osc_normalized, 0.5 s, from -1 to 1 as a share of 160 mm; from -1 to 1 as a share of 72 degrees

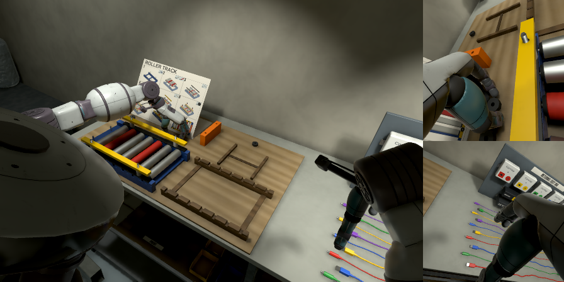R 635 -256 320, 0 0 -100, 100 0 0, 119, tips 21 -14 152, 30 130 154, 6 130 155. L 774 566 33, 0 -1 -100, -69 72 0, 31, tips 22 -32 153, 30 -83 155, 6 -84 155. Base. Camera 128 -288 795, 59 56 -59, 72 -70 6

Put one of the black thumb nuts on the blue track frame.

[0.000, 0.000, 0.000, 0.000, 0.000, 0.000, -1.00, 0.000, 0.000, 0.000, 0.000, 0.000, 0.000, 0.000, 0.000, 0.000, 0.003, 0.004, -0.012, 0.000, 0.000, 0.000, 0.62, -0.001, 0.013, 0.001, -0.006, 0.005, 0.002, 0.000, 0.043, 0.001, 0.000, 0.000, 0.000]
